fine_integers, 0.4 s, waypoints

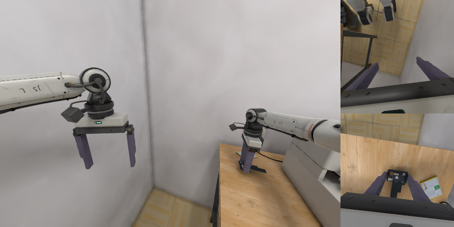R 606 -408 42, 0 0 -100, 90 -44 0, 70. L 479 168 192, 0 0 -100, 0 100 0, 128. Base. Head -4 18. Camera 163 -6 459, 95 -6 -31, -6 -100 0
60556,-40845,4173,26599,16678,-54,6956,47945,16845,19189,-18,31401,-1,12800,0,0,0,-620,3118

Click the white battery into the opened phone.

58290,-38521,10928,26600,16672,-58,6653,47942,16845,19186,-18,31402,-2,12800,-11,0,0,-620,3118
